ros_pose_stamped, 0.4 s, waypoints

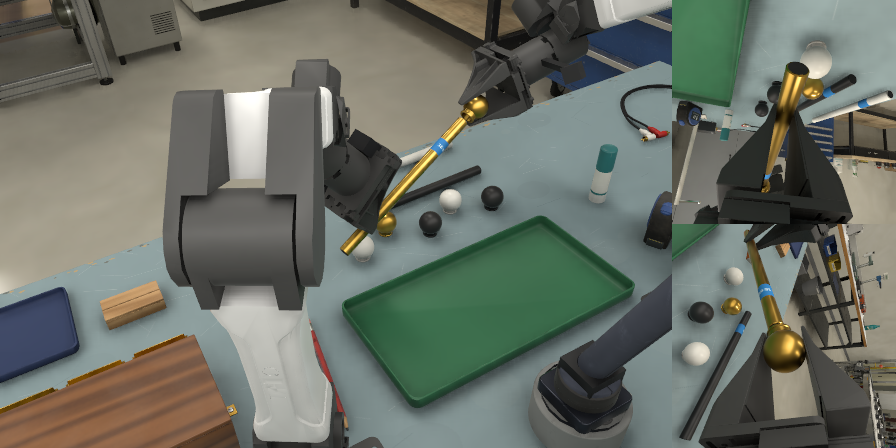R 363 -116 184, 17 93 -33, 27 28 92, 32. L 320 82 93, 17 -62 -77, 97 22 4, 15. Camera -239 373 614, 71 -31 -63, -46 -89 -7
right_pose: {position: {x: 0.3631, y: -0.1163, z: 0.1841}, orientation: {x: -0.160, y: -0.800, z: -0.578, w: 0.012}}
right_gripper: {position: 0.0319}
left_pose: {position: {x: 0.3203, y: 0.0816, z: 0.0931}, orientation: {x: 0.591, y: 0.731, z: -0.198, w: 0.277}}
left_gripper: {position: 0.0150}

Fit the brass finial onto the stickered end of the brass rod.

right_pose: {position: {x: 0.3629, y: -0.1147, z: 0.1820}, orientation: {x: -0.160, y: -0.800, z: -0.578, w: 0.012}}
right_gripper: {position: 0.0219}
left_gripper: {position: 0.0050}
